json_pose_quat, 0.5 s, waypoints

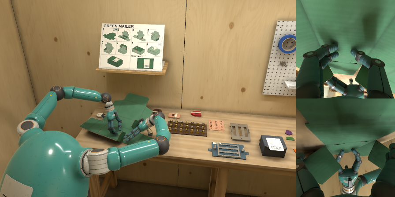R 578 -87 844, -20 78 -60, -98 -17 11, 126, tips 0 -102 125, 12 102 129, -12 101 129. L 557 4 840, -6 -35 -93, 100 0 -6, 30, tips 0 21 143, 12 -26 144, -12 -25 146. Base. Camera -609 -904 1863, 76 44 -47, 49 -87 -2
{"right": {"position": [0.578, -0.087, 0.844], "rotation": [0.249, -0.668, 0.593, 0.374], "gripper": 0.126, "thumb": [0.000, -0.102, 0.125], "index": [0.012, 0.102, 0.129], "middle": [-0.012, 0.101, 0.129]}, "left": {"position": [0.557, 0.004, 0.840], "rotation": [0.105, 0.691, 0.700, -0.148], "gripper": 0.030, "thumb": [0.000, 0.021, 0.143], "index": [0.012, -0.026, 0.144], "middle": [-0.012, -0.025, 0.146]}, "base": [0.000, 0.000, 0.000]}

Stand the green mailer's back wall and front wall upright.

{"right": {"position": [0.544, -0.076, 0.849], "rotation": [0.327, -0.696, 0.571, 0.288], "index": [0.012, 0.102, 0.128], "middle": [-0.012, 0.102, 0.128]}, "left": {"position": [0.556, 0.004, 0.823], "rotation": [0.098, 0.692, 0.699, -0.154], "gripper": 0.035, "thumb": [0.000, 0.027, 0.146], "index": [0.012, -0.026, 0.146], "middle": [-0.012, -0.026, 0.146]}}
